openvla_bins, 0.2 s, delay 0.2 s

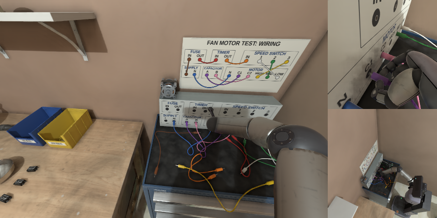R 321 107 721, 0 24 97, 100 8 -2, 1, tips 13 29 90, 15 48 92, 5 38 52, -8 36 47. Base. Head 6 38. Camera 1529, 0 -79 -61

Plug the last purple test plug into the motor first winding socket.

127 127 129 130 114 148 0 128 128 128 128 128 128 128 128 128 128 128 128 128 128 128 128 128
